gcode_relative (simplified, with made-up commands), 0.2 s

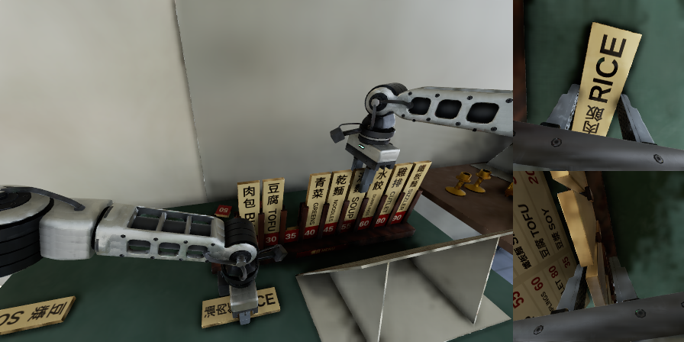R 486 -367 206, 1 0 -100, 100 -1 1, 30. L 356 -37 15, 0 0 -100, -100 2 0, 49. Base. Camera 128 -19 497, 84 -18 -51, -21 -98 0

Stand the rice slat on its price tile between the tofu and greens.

T2 G91 G1 X0.0 Y0.0 Z0.0 A0.0 B0.0 C0.0 S36.1
